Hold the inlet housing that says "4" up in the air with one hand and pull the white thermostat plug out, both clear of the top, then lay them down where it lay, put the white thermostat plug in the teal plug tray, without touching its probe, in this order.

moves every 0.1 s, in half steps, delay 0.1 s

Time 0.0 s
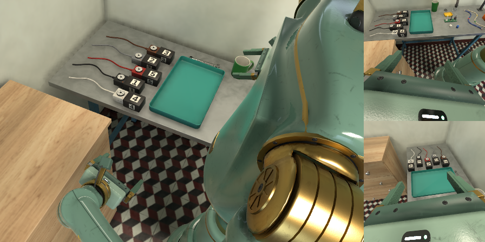C552 R574686468423548542539483590110e616591466 L481696355533555576583521448110e513649263

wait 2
R495500497503496499500
R487502494508490497500
R480502491512484492500
R471502487518478491500
R463504480524472491500
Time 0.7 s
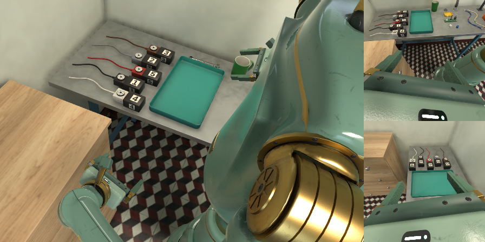C552 R571687466421548539530475592110e616591466 L481696355533555576583521448110e513649263

R457504478529464489500
R452504475535458486500
R445502472542454486500
R442502469548450487500
R438500467554444488500
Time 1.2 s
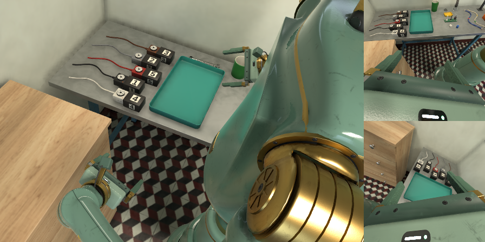C552 R556688459414547521487440579110e616594466 L481696355533555576583521448110e513649263

R436500466562438489500
R435500465568434492500
R434498467573432494500e488510503
R434496467581428496500e485508504
R435494470587428498500e485508504
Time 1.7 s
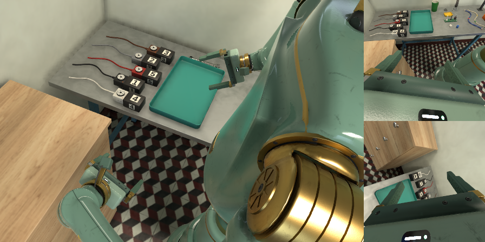C552 R538688450411546498454412505110e613597466 L481696355533555576583521448110e513649263

R438494473592426501500
R439492478595424504500
R440490483600420509500
R442490491601422510500e483510503
R444490498605422511500e478508505
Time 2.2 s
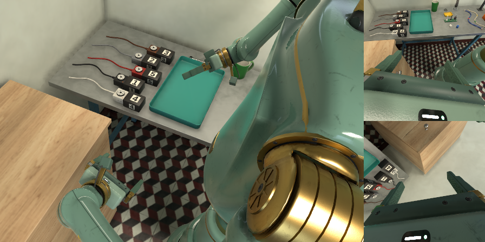C552 R521686445417552480492453412110e610600467 L481696355533555576583521448110e513649263

R446488503605422511500e478508505
R448484513605424511500
R450482521603424511500
R453480529601426510500e475502506
R452474537600430509500e478502505
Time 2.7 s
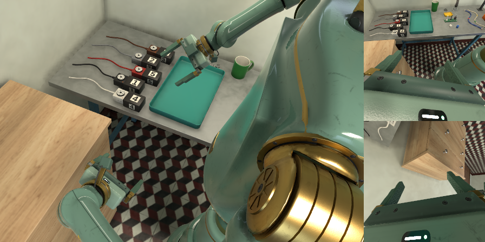C552 R506682449426564481557545432110e604602468 L481696355533555576583521448110e513649263

R455472539597432505500e479504503
R457468544593434504500e479504503
R460466548589438499500e480502504
R464462549585442498500e480502504
R466458548580448498500e483500503
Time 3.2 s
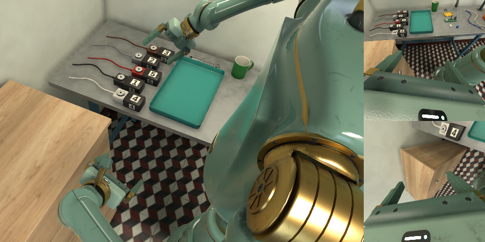C552 R495674461432573497570566528110e598603469 L481696355533555576583521448110e513649263

R470458546573454494500e486500502
R475458544566458491500e486500502
R479458541560462490500e486500502
R480460537553468491500
R483464532545474492500
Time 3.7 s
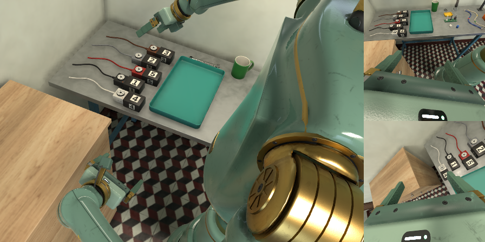C552 R489663472434574514552531579110e595603469 L481696355533555576583521448110e513649263

R487470527539480492500
R492474523529484494500
R494480517522488495500
R497486512515492496500
R498492504507496499500
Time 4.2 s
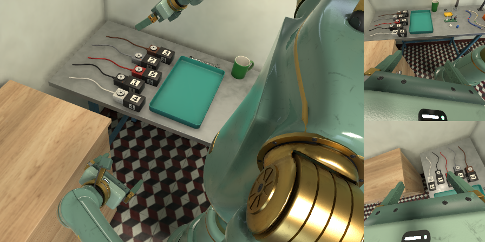C552 R486657478436572526539502592110e592602470 L481696355533555576583521448110e513649263

hold
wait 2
R500502500
R500504500 L501498498
R501506498e501512498 Le500506496
R501508498e503514499 L500498500
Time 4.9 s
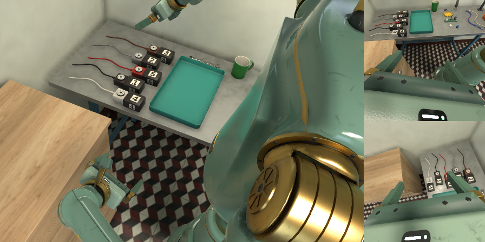C552 R486657479436572526538500593110e592603470 L481695355533555576583521448110e513650263

R500510500e500514500 Le498510495
R500512500e500512500 Le496512494
R500516500e500516500 Le497514492
R500518500e500518500 Le495516491
R502520501e500520500 Le495518491
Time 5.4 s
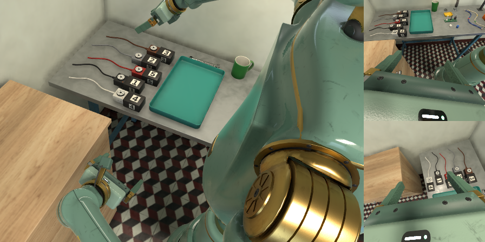C552 R486660478436572526538500593110e592606470 L481695355533555576583521448110e513652262

R503524499e500522500 Le495520491
R501526498e500526500 Le493520490
R500526500e497528501 Le493522490
R500530500e499530502 Le492526489
R500532500e499532502 Le492526489
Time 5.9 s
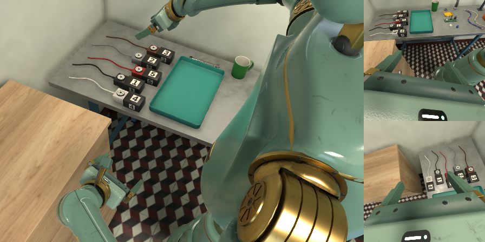C552 R486667478436572526538500593110e592612470 L481695355533555576583521448110e511658259

R501534498e500534500 L503498499e490526489
R501536498e500536500 Le490528489
R500536500e499536502 Le489530490
R500538500e499538502 Le486530491
R500540500e499540502 Le485530491
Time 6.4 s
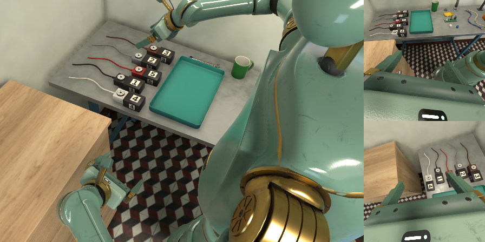C552 R486677478436572526538500593110e592622470 L481695355533555576583521449110e508665256

R500542500e499542502 Le485532491
R500544500e499542502 Le484532492
R503542499e499540502 Le484530492
R503546499e500542500 Le483530494
R500546500e497542501 Le483528494
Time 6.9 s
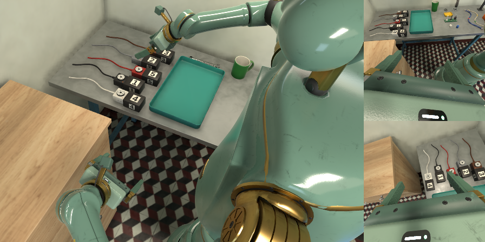C552 R486688478436572526538500593110e592633471 L481695355533555576583521449110e504674254

R500546500e497542501 Le483526494
R500544500e497540501 L501500498e483526494
R500540500e499538502 Le482528496
R500538500e499538502 Le479528497
R501542498e499540502 Le479528497
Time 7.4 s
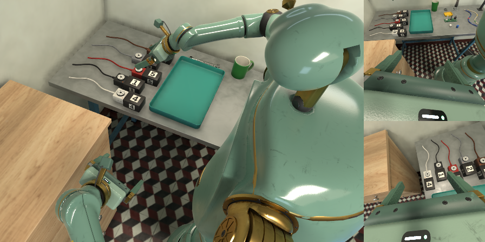C552 R486701479436572526538500593110e591644471 L481695355533555576583521449110e499681252

R501542498e499540502 Le478528499
R500542500e499540502 Le478526499
R500540500e499538502 Le478526499
R500540500e498538504 Le478526501
R500540500e498538504 Le476526500
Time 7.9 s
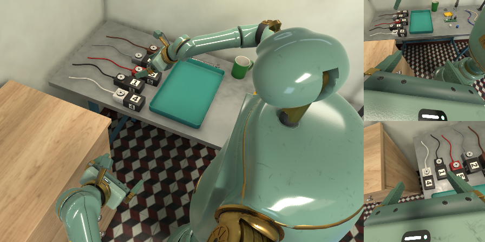C552 R486714478436572526538500593110e591657472 L481695355533555576583521449110e492690252

R502542501e498540504 Le476526500
R503542499e499540502 Le475526502
R501540498e498538504 Le475524502
R500540500e496538503 L501502498e475524502
R500538500e498536504 Le474524503
